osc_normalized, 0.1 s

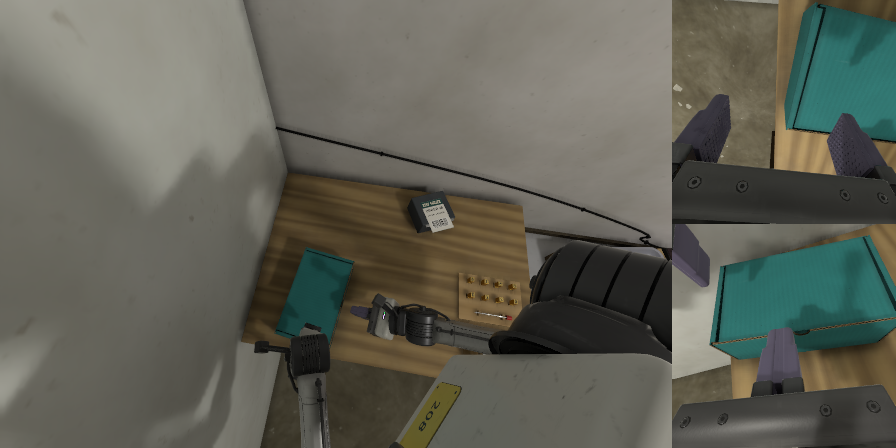R 228 -165 154, 81 37 -46, 42 -91 0, 0. L 267 -1 175, 16 7 -99, 41 -91 0, 94. Base. Head -49 66. Camera 199 -45 979, 27 -31 -91, -75 -66 0

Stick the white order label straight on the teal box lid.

[0.000, 0.000, 0.000, 0.000, 0.000, 0.000, 0.99, 0.000, 0.000, 0.000, 0.000, 0.000, 0.000, -1.00, 0.000, 0.000, -0.013, 0.000, 0.000]
